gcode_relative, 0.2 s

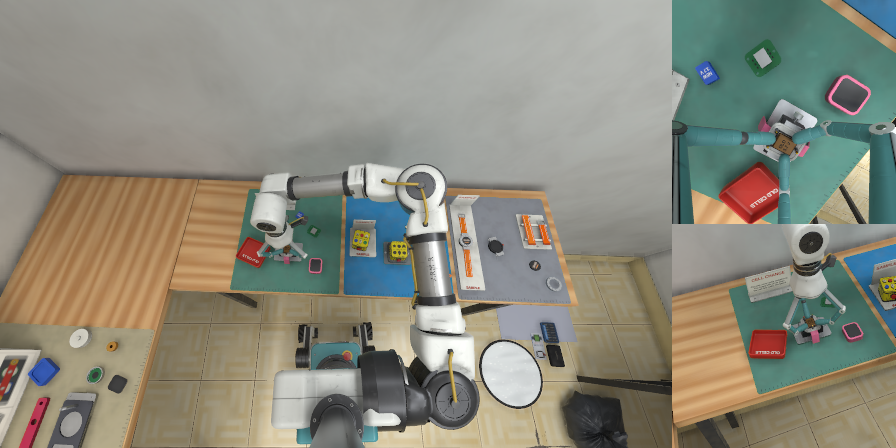R 434 152 12, 0 0 -100, -100 7 0, 25, tips 0 -19 168, 17 9 167, -16 10 167. Camera 136 -4 913, 40 -1 -92, -3 -100 0

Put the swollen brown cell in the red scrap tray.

G91 G1 X0.0 Y0.0 Z0.0 A0.0 B0.0 C0.0 S7.0
M100 (thumb) 0.0 4.0 -0.1
M100 (index) -3.1 -1.5 0.4
M100 (middle) 3.2 -2.1 0.1
